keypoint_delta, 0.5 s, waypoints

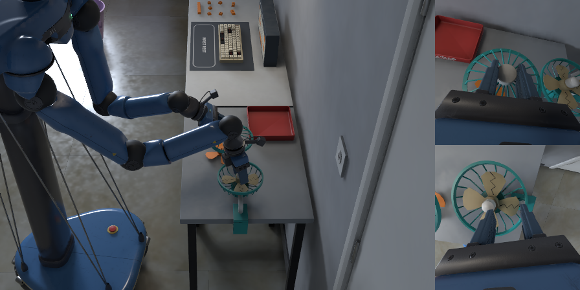R 96 1356 1349, 18 98 5, 37 -2 -93, 45. L 66 1333 1565, 83 55 3, 4 1 -100, 33. Camera 2251, 1 67 74, 100 -1 0

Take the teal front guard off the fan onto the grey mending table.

R523502545455502487460505489 L482539594497501579490501513
